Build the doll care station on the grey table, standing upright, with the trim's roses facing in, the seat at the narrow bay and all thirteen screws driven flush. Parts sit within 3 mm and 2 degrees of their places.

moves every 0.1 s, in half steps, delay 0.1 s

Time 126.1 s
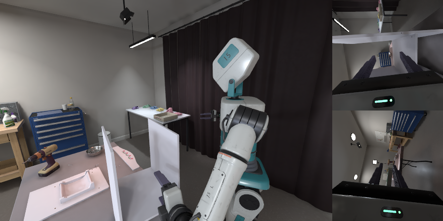C512 R595606639401500488500600500036e671583576 L488600369465523591516597482090e551529339

E553495
E585492
E613490
E636488
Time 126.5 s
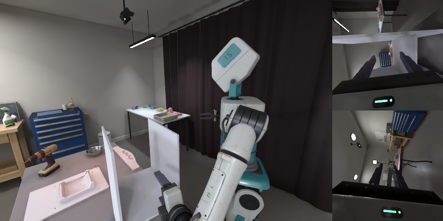C512 R595606639401500488500600500036e671583576 L488600369465523591516597482090e551529339

E650486
E656486
E652486
E638488
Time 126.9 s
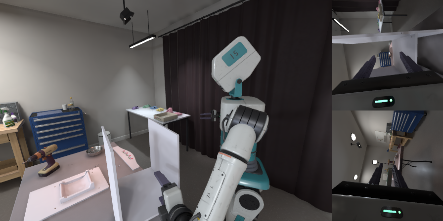C512 R595606639401500488500600500036e671583576 L488600369465523591516597482090e551529339

E617489
E588492
E554495
hold
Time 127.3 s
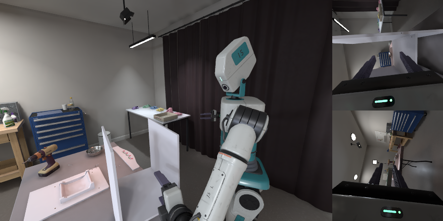C512 R595606639401500488500600500036e671583576 L488600369465523591516597482090e551529339

hold
hold
hold
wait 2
L483512468503498504460
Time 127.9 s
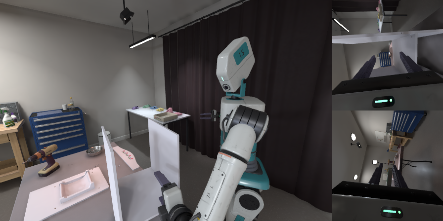C512 R595606639401500488500600500036e671583576 L488600369465523591516597482090e551529339

L468526434506496506460
L469538428508494507460
L475540438508492507500
L477540442507492508500
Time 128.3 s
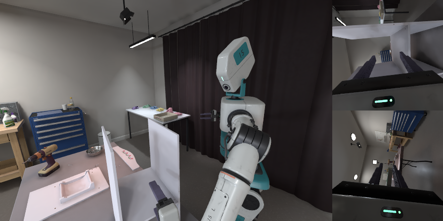C512 R595606638401500488500600500036e671583576 L483606356462517591512598486078e552550335

L492554452510490510473
L516580472514486512500
L528580495515488515500
L532560513511490513500
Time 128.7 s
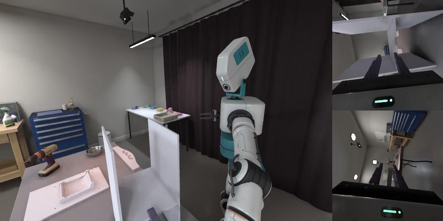C512 R595606638401500488500600500036e671583576 L484620348454506589505600496040e555577337

L524534515508494507500
L512514507
hold
hold
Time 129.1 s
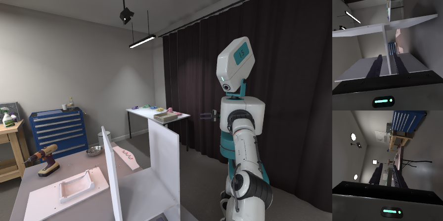C512 R595606639401500488500600500036e671583576 L488626350451500587500600501040e557579338

hold
hold
hold
hold
L484500525499498502500
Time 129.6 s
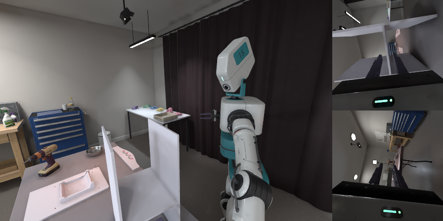C512 R595606639401500488500600500036e671583576 L488626350451500587500600500040e557579337

L470502550
L463502562
L461500565
L459500569
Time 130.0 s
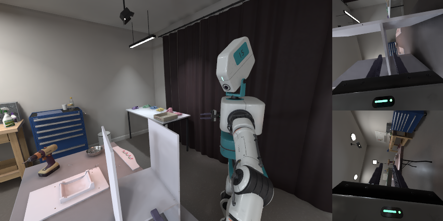C512 R595606639401500488500600500036e671583576 L481626361450500587499600500040e556574336

L459500569
L460500567
L463500566
L467502559
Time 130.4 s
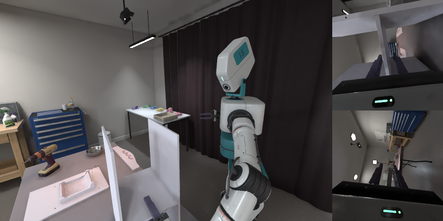C512 R595606639401500488500600500036e671583576 L472626378450500587499600500040e554572336

L471500548
L484500528
L495500509
hold
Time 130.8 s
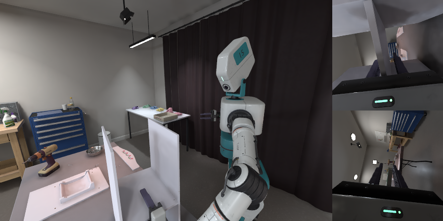C512 R595606639401500488500600500036e671583576 L468627385450500587500600500040e553573337

L501500498500500500460
hold
hold
hold
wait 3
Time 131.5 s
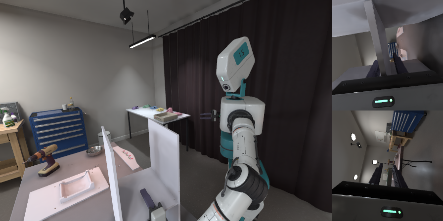C512 R595606639401500488500600500036e671583576 L468627385450500587500600500026e553573337

hold
hold
hold
hold
hold
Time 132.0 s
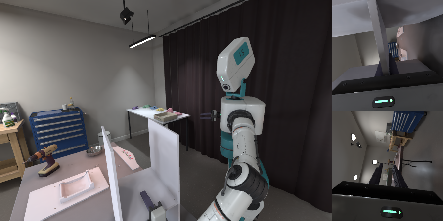C512 R595606639401500488500600500036e671583576 L468626385450500587500600500009e553572337

L500492500
L500476500502502501500
L499462502503502502500
L499446502
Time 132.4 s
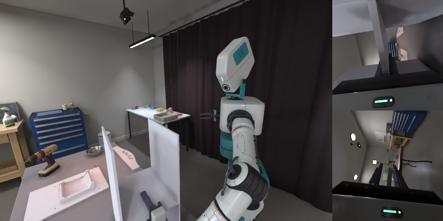C512 R594606638401501488501600500036e672583576 L468625384450501587501600499009e553570336

L499438502508502507500
L499440502
L501450503
hold
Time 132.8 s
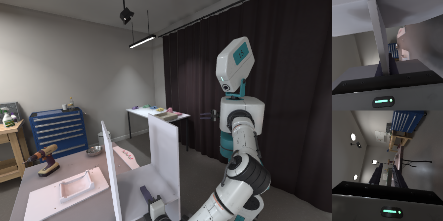C512 R594606638401501488501600500036e672583576 L468618384451501587501600499009e553563335

hold
hold
hold
hold
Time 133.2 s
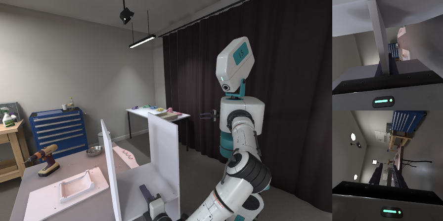C512 R594606638401501488501600500036e672583576 L467617384451502587501600499009e552561335

hold
L494480515510488508500
L486480524510478508500
L484480528509474505500
L489478528510478503500
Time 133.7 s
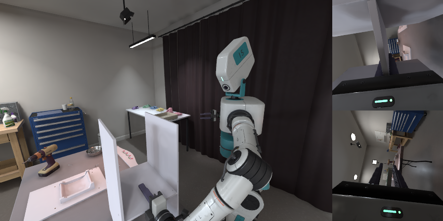C512 R594606638401501488501600500036e672583576 L465617387439501579499600499009e552556335

L487478527508478507500
L485480526510478508500
L484478528509478509500
L484476530509478509500
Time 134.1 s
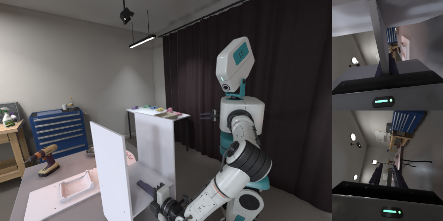C512 R594606638401501488501600500036e672583576 L461617392424502564501600498009e552553335

L484478530509478509500
L482476529509478509500
L482474529508478511500
L484474530507478513500
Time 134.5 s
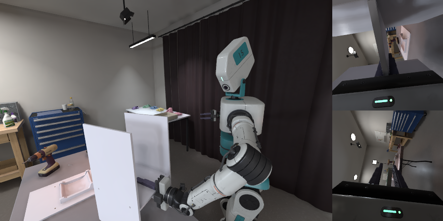C512 R594606638401501488501600500036e672583576 L458618397413503549502600498009e552556335

L484474530508478514500
L479472530507478516500
L479472530507478516500
L479470530506476515500
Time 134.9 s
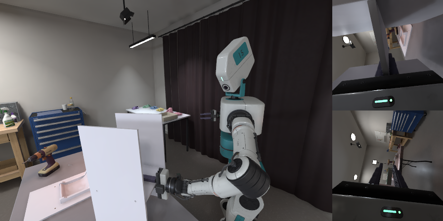C512 R594606638401501488501600500036e672583576 L454618404404503527502600498009e553572337

L479472530506476515500
L478470531505476516500
L480470532505478516500
L481472531503476515500
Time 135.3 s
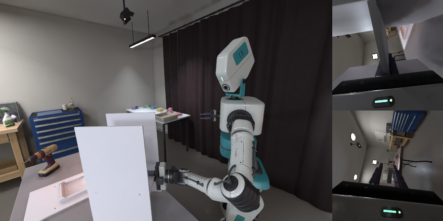C512 R594606638401501488501600500036e672583576 L450618409400502509502600499009e552587343

L479474530501476514500
L477474529501476514500
L477474529502476513500
L480474528500476512500
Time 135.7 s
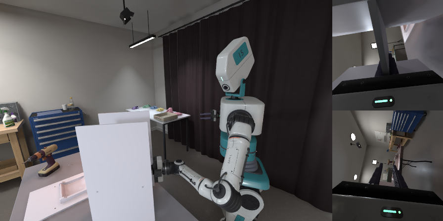C512 R594606638401501488501600500036e672583576 L445618414401501487501600498009e549604359

L480474528500476512500
L479474530500478512500
L479474530499478511500
L477474529496476511500
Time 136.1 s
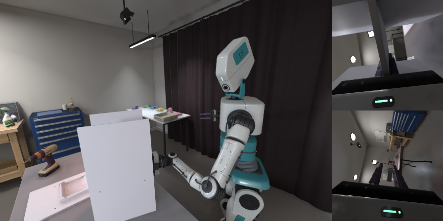C512 R594606638401501488501600500036e672583576 L440618420406501466501600500009e543614379

L477474529496476511500
L478476531497478510500
L478478531497480510500
L480482528497480510500
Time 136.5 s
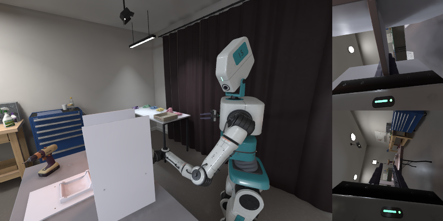C512 R594606639401501488501600500036e672583576 L435618426416501446501600499009e537615402

L487492520496488511500
L492506514495496509500
L496512507
L501510503e495496509
